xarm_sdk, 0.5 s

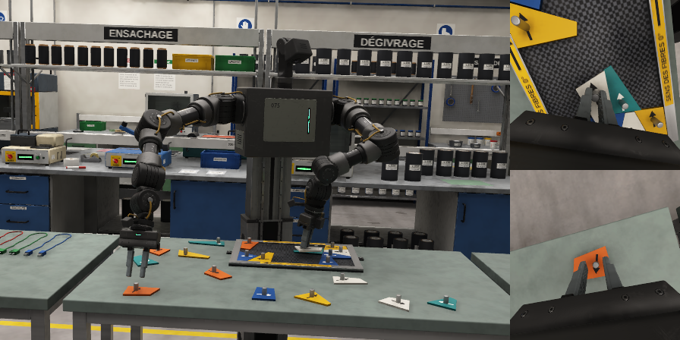R 607 -620 58, 37 -15 -92, -36 -93 0, 28. L 374 -9 53, -16 -13 -98, -66 75 0, 13. Base. Camera 2172 -731 581, -95 28 -14, 28 96 4
right.set_servo_cartesian([606.9, -619.9, 57.6, 179.9, -23.7, -21.1])
right.set_gripper_position(220)
left.set_servo_cartesian([373.6, -8.6, 52.7, 179.7, -11.9, -138.9])
left.set_gripper_position(97)
base.move(0.0, 0.0, 0.0)

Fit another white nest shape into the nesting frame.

right.set_servo_cartesian([606.6, -619.2, 53.3, 179.8, -23.8, -21.2])
left.set_servo_cartesian([373.7, -8.8, 45.5, 179.8, -11.8, -138.9])
left.set_gripper_position(0)
base.move(0.1, 0.0, 0.0)
